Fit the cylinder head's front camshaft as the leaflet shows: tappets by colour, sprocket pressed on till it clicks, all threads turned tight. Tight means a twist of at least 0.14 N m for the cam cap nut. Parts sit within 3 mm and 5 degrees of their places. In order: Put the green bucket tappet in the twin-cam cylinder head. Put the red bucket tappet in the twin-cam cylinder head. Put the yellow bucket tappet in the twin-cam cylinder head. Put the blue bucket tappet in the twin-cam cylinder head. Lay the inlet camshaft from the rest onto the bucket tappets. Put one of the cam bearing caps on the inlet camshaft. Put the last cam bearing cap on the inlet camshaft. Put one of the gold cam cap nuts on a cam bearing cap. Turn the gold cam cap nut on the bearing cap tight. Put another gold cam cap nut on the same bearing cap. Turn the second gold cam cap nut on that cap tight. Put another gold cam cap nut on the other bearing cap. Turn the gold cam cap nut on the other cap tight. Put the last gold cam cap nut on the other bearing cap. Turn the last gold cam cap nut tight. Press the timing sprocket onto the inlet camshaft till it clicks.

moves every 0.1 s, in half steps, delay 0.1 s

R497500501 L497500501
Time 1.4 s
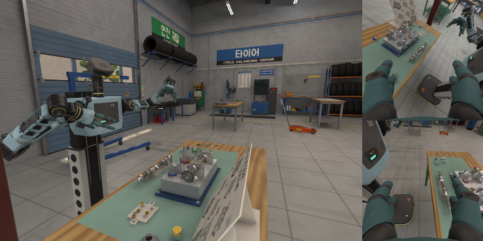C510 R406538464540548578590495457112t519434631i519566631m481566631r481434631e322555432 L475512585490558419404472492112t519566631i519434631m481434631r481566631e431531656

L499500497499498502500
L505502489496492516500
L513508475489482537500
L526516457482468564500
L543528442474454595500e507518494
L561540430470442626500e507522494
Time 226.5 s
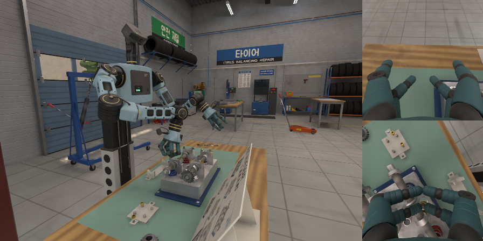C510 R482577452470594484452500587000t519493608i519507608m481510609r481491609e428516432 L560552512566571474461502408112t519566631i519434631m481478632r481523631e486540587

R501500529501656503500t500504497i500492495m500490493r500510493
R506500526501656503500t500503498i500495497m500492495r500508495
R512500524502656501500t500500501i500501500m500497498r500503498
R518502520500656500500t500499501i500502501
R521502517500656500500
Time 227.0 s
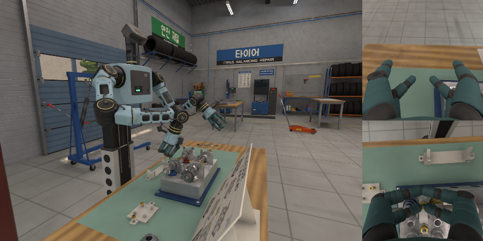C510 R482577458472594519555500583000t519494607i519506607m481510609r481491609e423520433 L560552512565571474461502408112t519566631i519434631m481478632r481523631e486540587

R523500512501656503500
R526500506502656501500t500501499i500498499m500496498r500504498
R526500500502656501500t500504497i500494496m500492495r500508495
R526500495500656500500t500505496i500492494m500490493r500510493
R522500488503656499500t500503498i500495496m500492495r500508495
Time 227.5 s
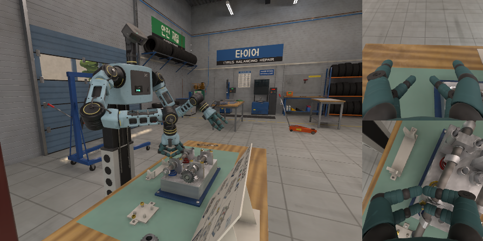C510 R488577461503594533599500489000t519493608i519507608m481510609r481490609e410524433 L560552512565571474461502408112t519566631i519434631m481478632r481523631e486540587

R519500484501654498500t500499501i500501500m500497498r500504498
R515500480501654498500t500498501i500502501m500498499r500503499
R512502477501654498500
R506502474501656498500r500503498
R500502474501656498500t500502499i500496498m500494497r500506496
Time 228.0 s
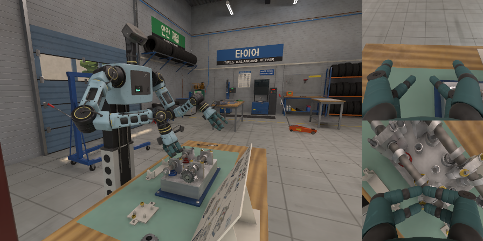C510 R493577457531594512537500407000t519492608i519507608m481509609r481490609e400528437 L560552512565571474461502408112t519566631i519434631m481478632r481523631e486540587

R495502474498656499500t500505497i500493495m500491494r500510494e518556568
R490500477498656499500i500492494m500491493r500511493e532556574
R488500482498630499500t500503498i500495497m500493495r500509495
R492500488498584499500t500499500i500501500m500497498r500504498
Rt500498501i500502501m500498499
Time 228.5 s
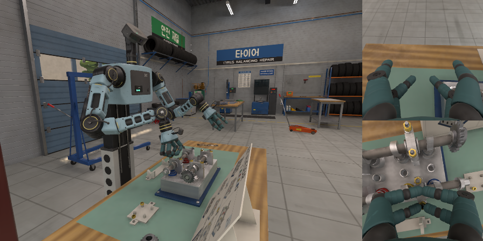C510 R492577451526594479436500423000t519494607i519505607m481509609r481490609e403538450 L560552512565571474461502408112t519566631i519434631m481478632r481523631e486540587

hold
Rr500503498
Rt500502498i500497498m500494496r500506496
Rt500504498i500495497m500493495r500508495
Rt500501498i500498498m500496496r500505496
R498498499t500495501i500505501m500501499r500499499
R498494499t500491502i500510502m500505500r500495500
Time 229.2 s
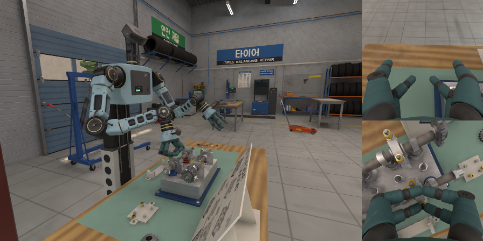C510 R491577451522594474424500435000t519493607i519506607m481510609r481490609e405540453 L560552512565571474461502408112t519566631i519434631m481478632r481523631e486540587

R498490499500492500500t500493502i500509502m500506500r500494500
R492492499505452504500m500505501r500495501
R486496498509404510500
R481498494508368516500e470442421
R482498491508352518500
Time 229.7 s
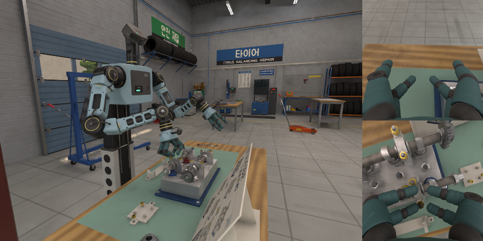C510 R490577450524595481439499421014t519485609i519515609m481515609r481485609e403538449 L560552512565571474461502408112t519566631i519434631m481478632r481523631e486540587

R486500488504348521500r500503499
R489500485501346520500r500506497
R496498488496344520500r500502499
R502498490491344518500
R507498494487346516500
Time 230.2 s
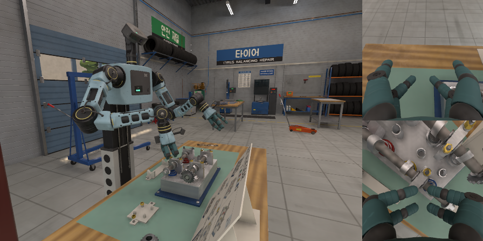C510 R488577449516599506540499408014t519485609i519515609m481515609r481485609e404526435 L560552512566571474461502408112t519566631i519434631m481478632r481523631e486540587

R510498497484346513500
R513498501479348509500
R514498503479346504500
R514500508477348499500
R514500514478346495500
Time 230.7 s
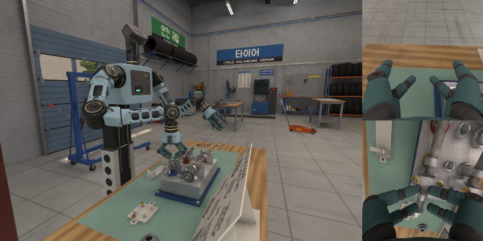C510 R490577448501600501600499493014t519485609i519515609m481515609r481485609e414521432 L560552512566571474461502408112t519566631i519434631m481478632r481523631e486540587

R513500521480346490500
R511500526482346486500
R507498531486348481500
R502500533491348479500
R497500533495348481500
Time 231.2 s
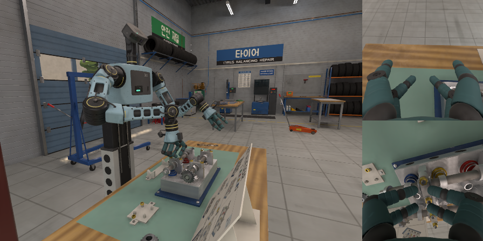C510 R493577451512599493552500585014t519485609i519515609m481515609r481485609e415517429 L560552512565571474461502408112t519566631i519434631m481478632r481523631e486540587

R493500534501346483500
R490500530502346490500
R489498528502346494500
R484500524502344496500
R482500518501352498500
